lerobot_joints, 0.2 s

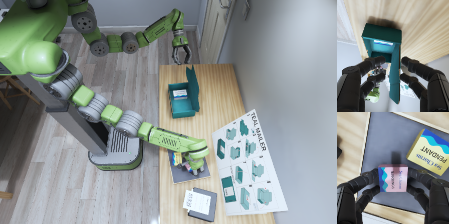R joints 23 29 36 32 41 -119 -101, 598 -413 880, 1 0 -100, -47 88 0, 48, tips 18 -31 147, 18 33 147, -18 32 147, -18 -32 147. L joints 18 7 59 50 106 -144 -104, 579 172 1031, 16 -68 -71, 96 27 -5, 28, tips 18 22 146, 18 -22 146, -18 -22 146, -18 22 147. Torso joints 731. Base. Camera 475 -674 1867, 1 51 -86, 100 -2 -1
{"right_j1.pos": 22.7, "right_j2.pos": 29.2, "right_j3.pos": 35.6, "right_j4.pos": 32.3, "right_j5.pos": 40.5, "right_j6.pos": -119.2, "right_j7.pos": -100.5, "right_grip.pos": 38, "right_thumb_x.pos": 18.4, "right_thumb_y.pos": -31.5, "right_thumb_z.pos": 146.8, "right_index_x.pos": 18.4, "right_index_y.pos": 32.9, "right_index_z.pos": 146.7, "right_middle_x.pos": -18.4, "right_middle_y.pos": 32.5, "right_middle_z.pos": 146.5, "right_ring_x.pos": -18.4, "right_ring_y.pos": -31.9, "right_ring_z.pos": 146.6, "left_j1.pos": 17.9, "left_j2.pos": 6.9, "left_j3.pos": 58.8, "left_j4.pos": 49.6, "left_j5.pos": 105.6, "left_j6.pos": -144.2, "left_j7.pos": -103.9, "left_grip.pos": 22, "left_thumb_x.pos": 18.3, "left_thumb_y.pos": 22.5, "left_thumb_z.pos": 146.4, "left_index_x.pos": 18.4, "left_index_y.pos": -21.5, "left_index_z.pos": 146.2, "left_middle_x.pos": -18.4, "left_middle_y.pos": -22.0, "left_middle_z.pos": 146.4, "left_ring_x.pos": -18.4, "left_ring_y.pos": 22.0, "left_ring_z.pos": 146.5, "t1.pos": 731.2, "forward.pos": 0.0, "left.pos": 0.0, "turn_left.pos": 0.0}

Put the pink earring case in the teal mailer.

{"right_j1.pos": 22.7, "right_j2.pos": 28.9, "right_j3.pos": 37.5, "right_j4.pos": 32.1, "right_j5.pos": 41.7, "right_j6.pos": -121.3, "right_j7.pos": -99.4, "right_grip.pos": 25, "right_thumb_x.pos": 18.4, "right_thumb_y.pos": -16.7, "right_thumb_z.pos": 142.9, "right_index_x.pos": 18.4, "right_index_y.pos": 11.5, "right_index_z.pos": 140.8, "right_middle_x.pos": -18.4, "right_middle_y.pos": 11.5, "right_middle_z.pos": 141.0, "right_ring_x.pos": -18.4, "right_ring_y.pos": -11.4, "right_ring_z.pos": 140.7, "left_j1.pos": 17.9, "left_j2.pos": 6.8, "left_j3.pos": 58.9, "left_j4.pos": 49.6, "left_j5.pos": 105.7, "left_j6.pos": -144.2, "left_j7.pos": -103.8, "left_grip.pos": 23, "left_thumb_x.pos": 18.3, "left_thumb_y.pos": 23.1, "left_thumb_z.pos": 146.8, "left_index_x.pos": 18.4, "left_index_y.pos": -21.6, "left_index_z.pos": 146.1, "left_middle_x.pos": -18.4, "left_middle_y.pos": -22.0, "left_middle_z.pos": 146.4, "left_ring_x.pos": -18.4, "left_ring_y.pos": 22.0, "left_ring_z.pos": 146.6, "t1.pos": 731.2, "forward.pos": -0.1, "left.pos": 0.0, "turn_left.pos": 0.0}
